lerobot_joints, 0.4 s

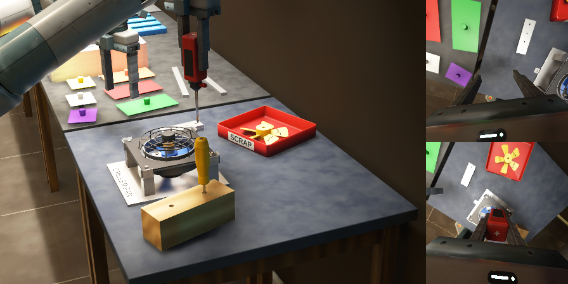R joints 122 10 -109 82 -57 83 -144, 612 10 274, 0 0 -100, 49 -87 0, 42. L joints 85 58 -75 123 94 -100 92, 495 301 128, 0 -1 -100, 45 -89 1, 92. Torso joints 604. Base. Camera 136 -1433 777, 30 85 -42, 94 -35 -3
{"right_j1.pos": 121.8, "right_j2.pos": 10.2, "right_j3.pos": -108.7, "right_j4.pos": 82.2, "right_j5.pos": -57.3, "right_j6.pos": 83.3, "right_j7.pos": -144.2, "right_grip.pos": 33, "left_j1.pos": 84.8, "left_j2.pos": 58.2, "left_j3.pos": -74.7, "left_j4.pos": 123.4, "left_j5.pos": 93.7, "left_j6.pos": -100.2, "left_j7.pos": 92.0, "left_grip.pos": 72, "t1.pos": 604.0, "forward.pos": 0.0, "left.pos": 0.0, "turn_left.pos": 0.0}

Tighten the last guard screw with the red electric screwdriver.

{"right_j1.pos": 122.2, "right_j2.pos": 19.9, "right_j3.pos": -111.2, "right_j4.pos": 90.2, "right_j5.pos": -59.7, "right_j6.pos": 81.8, "right_j7.pos": -144.7, "right_grip.pos": 25, "left_j1.pos": 84.8, "left_j2.pos": 58.4, "left_j3.pos": -74.7, "left_j4.pos": 123.4, "left_j5.pos": 93.7, "left_j6.pos": -100.1, "left_j7.pos": 91.9, "left_grip.pos": 72, "t1.pos": 603.5, "forward.pos": 0.0, "left.pos": -0.1, "turn_left.pos": 0.0}
